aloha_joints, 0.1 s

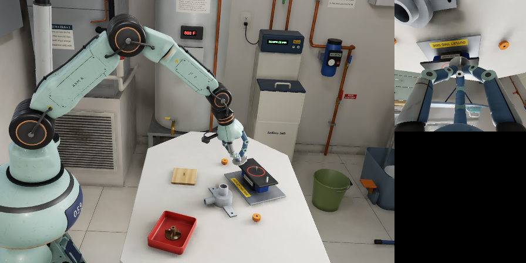R joints -17 36 89 -1 27 -61, 609 194 127, 35 13 -93, 16 97 19, 10, tips 0 -14 147, 11 6 147, -10 6 146. Torso joints 302. Base. Camera 474 -980 807, -1 89 -45, 100 4 5
[-0.298, 0.622, 1.562, -0.023, 0.480, -1.062, 0.07, 0.000, -0.014, 0.147, 0.011, 0.006, 0.147, -0.010, 0.006, 0.146, 0.302, 0.000, 0.000, 0.000]

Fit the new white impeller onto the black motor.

[-0.278, 0.781, 1.188, -0.016, 0.847, -1.153, 0.00, 0.000, -0.003, 0.141, -0.003, -0.003, 0.138, 0.002, -0.003, 0.138, 0.302, 0.000, 0.000, 0.000]
